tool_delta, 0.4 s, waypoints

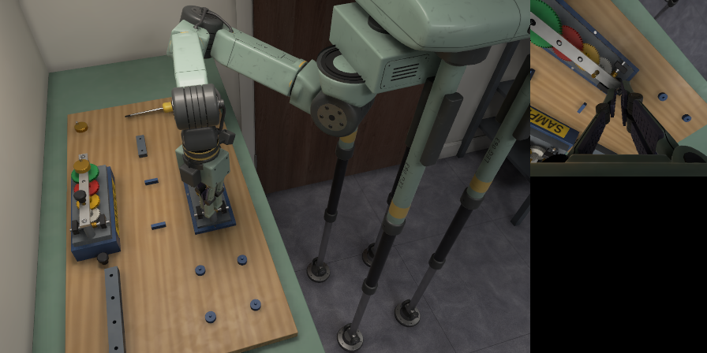R -109 696 553, 0 100 -1, 83 0 -55, 8. Base. Camera 791, 0 74 67, 100 -1 0

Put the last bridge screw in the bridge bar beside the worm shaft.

R501497500500500547498 B500500500
